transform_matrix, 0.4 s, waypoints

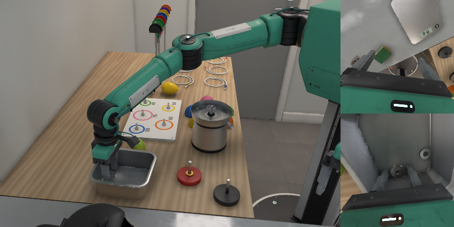R 800 -377 916, 0 0 -100, 84 54 0, 49. L 640 221 1129, 0 0 -100, 0 -100 0, 110. Camera 1179 288 1579, -59 -62 -52, -73 68 1
right matrix: -0.540 0.841 0.003 0.800 0.841 0.540 0.004 -0.377 0.002 0.004 -1.000 0.916; gripper: 0.049
left matrix: 1.000 0.002 -0.002 0.640 0.002 -1.000 0.001 0.221 -0.002 -0.001 -1.000 1.129; gripper: 0.110

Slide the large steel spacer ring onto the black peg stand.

right matrix: -0.540 0.841 0.003 0.801 0.841 0.540 0.003 -0.377 0.001 0.005 -1.000 0.915; gripper: 0.026
left matrix: 1.000 0.002 -0.001 0.640 0.002 -1.000 0.001 0.221 -0.001 -0.001 -1.000 1.129
